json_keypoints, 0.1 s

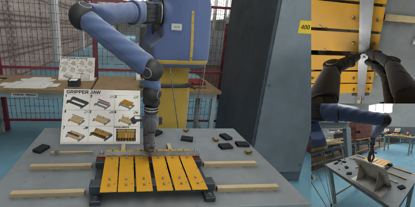R 742 -291 92, -6 1 -100, -100 7 6, 11, tips 0 -19 176, 15 15 177, -15 15 178. Base. Camera 1698 -451 607, -94 17 -30, 17 98 5
{"arm": {"points": [748.7, -293.0, 212.3, 757.3, -292.4, 91.6, 726.4, -290.3, 93.4], "thumb": [0.0, -18.8, 175.9], "index": [15.2, 14.5, 177.5], "middle": [-15.2, 14.7, 177.9]}, "base": [0.0, 0.0, 0.000]}

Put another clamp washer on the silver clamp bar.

{"arm": {"points": [748.0, -292.2, 208.0, 751.2, -291.2, 87.6, 731.3, -289.9, 88.7], "thumb": [0.0, -12.4, 173.6], "index": [15.2, 11.9, 175.7], "middle": [-15.2, 10.0, 175.6]}}
